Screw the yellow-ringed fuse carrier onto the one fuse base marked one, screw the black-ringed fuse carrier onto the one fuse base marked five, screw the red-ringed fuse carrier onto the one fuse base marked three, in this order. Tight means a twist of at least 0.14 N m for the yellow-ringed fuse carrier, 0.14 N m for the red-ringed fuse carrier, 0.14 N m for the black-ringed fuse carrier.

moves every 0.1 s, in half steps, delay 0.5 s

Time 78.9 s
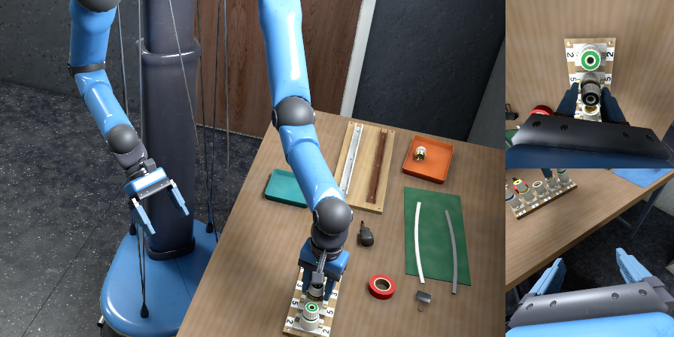C539 R468772527552565445429497429094e402727631 L554774482500600500409500542040e538711560

L500500500
hold
hold
L503500499500506500500
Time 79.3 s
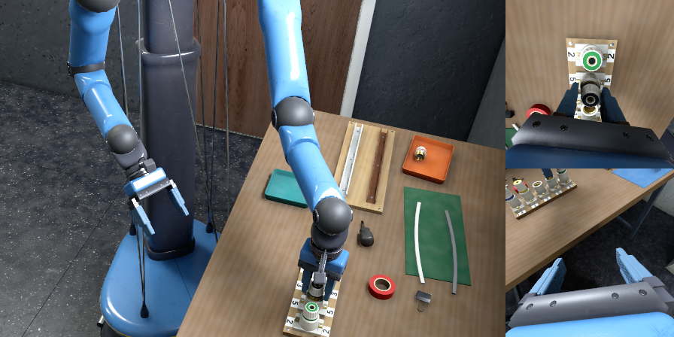C539 R468772527552565445429497429094e402727631 L554774482500600500409500541040e538711560

L501500498500546500500
L501500498500588500500
L498500499500606500500
L498500499500610500500
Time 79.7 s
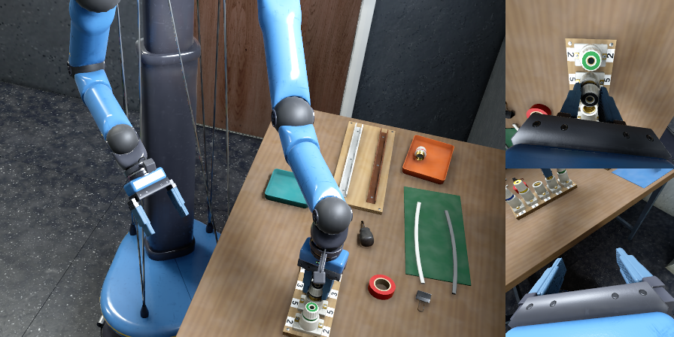C539 R468772527552565445429497429094e402727631 L554774482500600500409500541032e538711560

L498500499500610500500
L498500499500610500500
L497500501500610500500
L499500502500610500500
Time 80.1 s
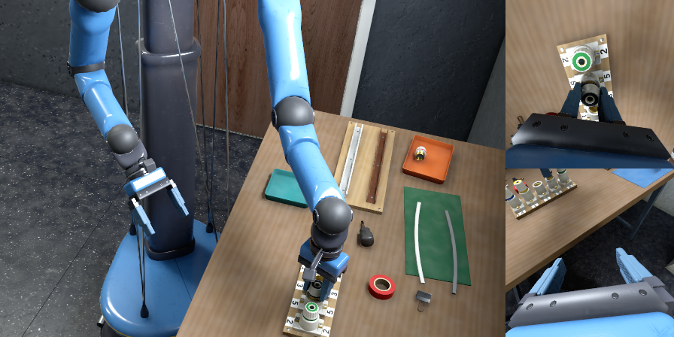C539 R468772527552565445429497429094e402727631 L554774482500600500435500576032e538710560

L499500502500612500500
L499500502500610500500
L498500503500610500500
L498500503500610500500
